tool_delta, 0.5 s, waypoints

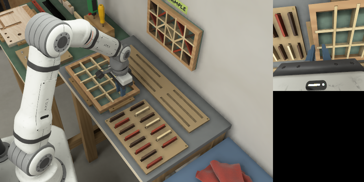R -62 999 881, 0 100 0, -58 0 82, 20. Camera 1049, 0 75 66, 100 0 0

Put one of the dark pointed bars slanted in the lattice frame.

R471424512500500500500
